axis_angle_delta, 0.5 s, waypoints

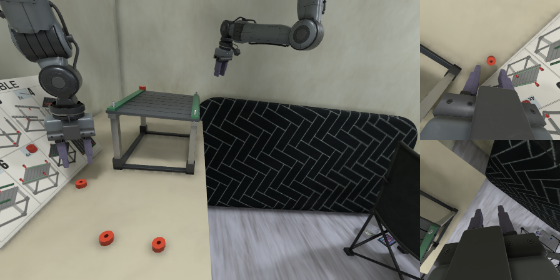R 374 -313 303, 20 -10 -98, -1 -100 10, 36. L 251 408 85, -1 0 -100, 26 97 0, 42. Base. Camera -288 524 381, 57 -71 -40, -74 -66 12

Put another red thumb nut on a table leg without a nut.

right position: 0.0 0.0 0.0; rotation: 0.17 0.56 0.81 0.1
left position: 0.0 0.4 -7.0; rotation: 0.65 -0.76 -0.03 0.2
base: 0.0 0.0 0.0
